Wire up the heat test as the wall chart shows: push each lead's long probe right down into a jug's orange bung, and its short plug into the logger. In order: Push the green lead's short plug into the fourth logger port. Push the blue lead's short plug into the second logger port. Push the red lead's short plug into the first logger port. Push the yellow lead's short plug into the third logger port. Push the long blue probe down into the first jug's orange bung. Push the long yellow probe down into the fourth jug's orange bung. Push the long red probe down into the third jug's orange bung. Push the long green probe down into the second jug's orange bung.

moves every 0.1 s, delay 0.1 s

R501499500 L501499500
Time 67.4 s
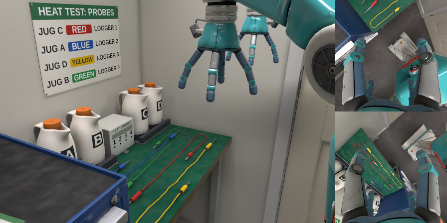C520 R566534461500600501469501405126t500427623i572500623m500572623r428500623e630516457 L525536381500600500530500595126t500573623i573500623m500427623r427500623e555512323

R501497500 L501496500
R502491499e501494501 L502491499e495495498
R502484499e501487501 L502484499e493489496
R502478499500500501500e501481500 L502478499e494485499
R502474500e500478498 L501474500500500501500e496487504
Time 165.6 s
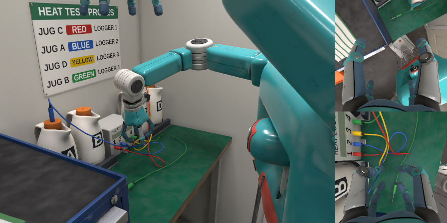C520 R476601453506597525535522409044t500471623i529500623m500529623r471500623e528533482 L477499381500600500518500598126t500573623i573500623m500427623r427500623e516482331

R498528465484504505500
R495527469483504506500e502519501
R493525476483504507500
R490522483485504506500
R490518492488503505500
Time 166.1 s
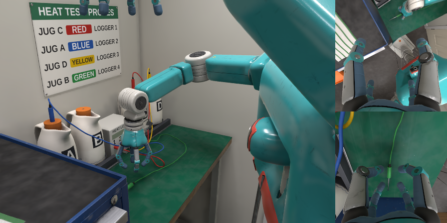C520 R473616435496600495527496404044t500471623i529500623m500529623r471500623e529543482 L477499381500600500518500598126t500573623i573500623m500427623r427500623e516481331

R491511498492502504500
R495504501
hold
R501499500500500500500
hold
hold
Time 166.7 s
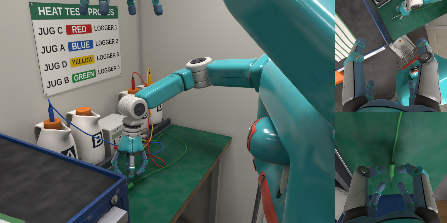C520 R469621434492599485525488404044t500471623i529500623m500529623r471500623e530549482 L477499381500600500518500598126t500573623i573500623m500427623r427500623e516481331

hold
R502506501500502500500t500504500i495500500m500495500r504500500
R504515502500503500500
R504520502t500504500m500495500r504500500
R503519501500501500500t500504500i495500500m500495500r505500500
R502515500t500504500i495500500m500495500
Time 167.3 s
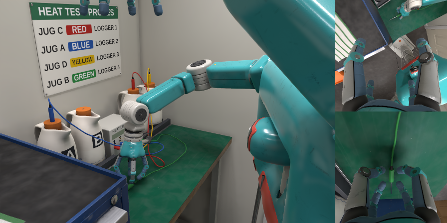C520 R470627435491599486522488403037t500475623i525500623m500525623r475500623e531552482 L477499381500600500518500598126t500573623i573500623m500427623r427500623e516481331

R501509500t500504500m500495500r505500500
R501504500t500504500i495500500m500495500r505500500
R501502500t500504500i495500500m500495500r505500500
Rt500504501i495500500m500495500r505500500
Rt500503501i495500500m500494500r505500500
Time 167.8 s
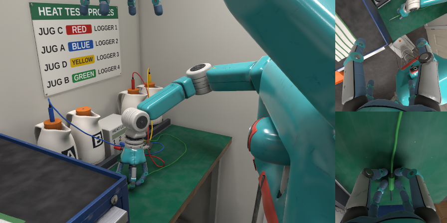C520 R471632435491599486522488403024t500481622i518500623m500518623r481500623e531555482 L478499381500600500518500598126t500573623i573500623m500427623r427500623e516481331

Rt500503501i496500500m500494500r505500500
Rt500504500i495500500m500500499r500500499
Rt500504500i495500500m500500499r499500499
Rt500504500i495500500
Rt500501499i497500498m500493497r506500498
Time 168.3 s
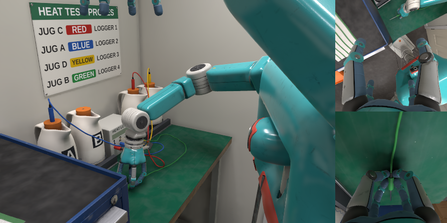C520 R471632435491599486522488403015t500487623i512500623m500516624r483500623e531555482 L477499381500600500518500598126t500573623i573500623m500427623r427500623e516481331

Rt500507496i488500493m500484493r515500494
Rt500512493i481500488m500477488r522500489
Rt500514492i480500487m500477487r522500488
R501499500r522500488
R500489500
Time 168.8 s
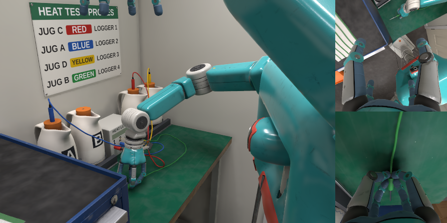C520 R471632435491599486522488403011t500489622i510500622m500513623r485500623e531555482 L477499381500600500518500598126t500573623i573500623m500427623r427500623e516481331

R499477501502499500500t500512493
R496467503507497500500
R493463504513494499500
R491465505516492499500e482473488
R492469505517491499500e482476486
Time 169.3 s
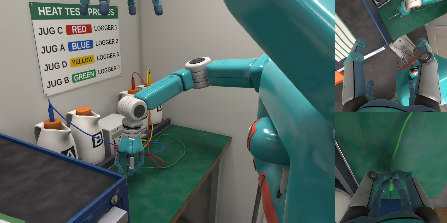C520 R469620437492600495526498404010t500489622i510500622m500513623r485500623e528548481 L477499381500600500518500598126t500573623i573500623m500427623r427500623e516481331

R492470506517491498500 Le500499499
R491468507517492498500
R489466508517492499500
R488464508517491499500
R486462511517491499500
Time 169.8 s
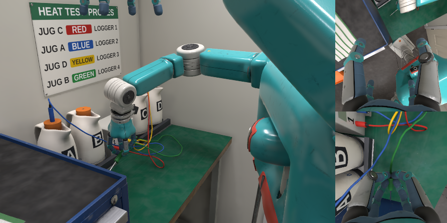C520 R463603441493596526542526413010t500489622i510500622m500513623r485500623e520535473 L477499381500600500518500598126t500573623i573500623m500427623r427500623e516482331

R485460511517492499500
R483457512517492499500
R482455513517492499500
R481455514517492499500
R479455515517492500500
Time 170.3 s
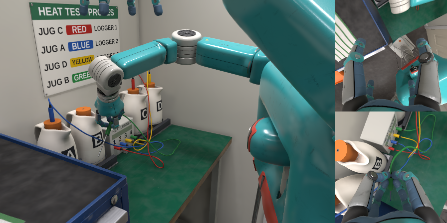C520 R454580448489584554555550433010t500489622i510500622m500513623r485500623e515524464 L477499381500600500518500598126t500573623i573500623m500427623r427500623e516482331

R478456515517492500500
R479458514517492499500e496481482
R479461514518492499500e496483482
R479464513518492499500
R480469512517492499500
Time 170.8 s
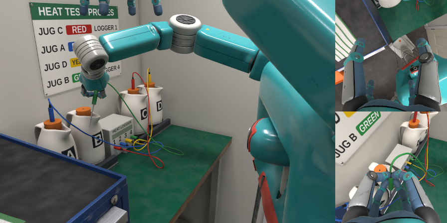C520 R441557457481562576565566462010t500489622i509500622m500513623r485500623e512513454 L477499381500600500518500598126t500573623i573500623m500427623r427500623e516482331

R482474511517492499500
R485480510517492499500
R487484508518493499500
R489489506518493499500
R492494504516493498500
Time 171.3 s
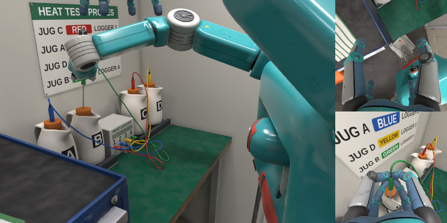C520 R431544463471536589570571494010t500489622i509500622m500513623r485500623e510511448 L477499381500600500518500598126t500573623i573500623m500427623r427500623e516482331

R495498503513494498500
R498500502509496499500
hold
hold
hold
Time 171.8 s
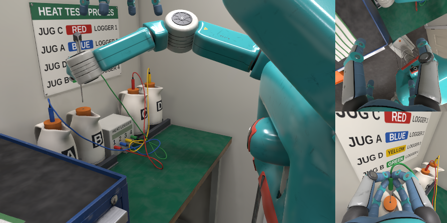C520 R428543465463518591572568515010t500489622i509500622m500513623r485500623e510512448 L477499381500600500518500598126t500573623i573500623m500427623r427500623e516482331

R500503502
R500507505
R500509505
R500508504
R500507503
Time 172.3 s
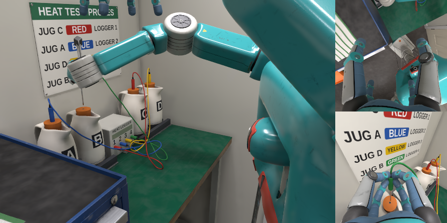C520 R428546467463518591572568515010t500489622i509500622m500513623r485500623e509514448 L477499381500600500518500598126t500573623i573500623m500427623r427500623e516482331

R500506502
R500505502
R501505501
R501504500
hold
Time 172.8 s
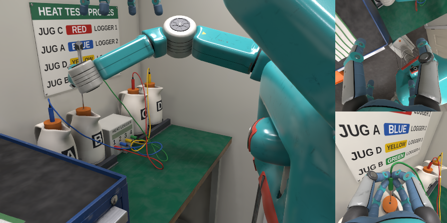C520 R428549468463518591571569515010t500489622i510500622m500513623r485500623e509516449 L478499381500600500518500598126t500573623i573500623m500427623r427500623e516482331

hold
hold
hold
R501500500
R501496499
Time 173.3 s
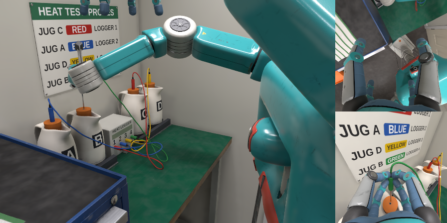C520 R428549468463518591571569515010t500489622i509500622m500513623r485500623e509516449 L478499381500600500518500598126t500573623i573500623m500427623r427500623e516482331

R501495499
R501494499
hold
hold
hold
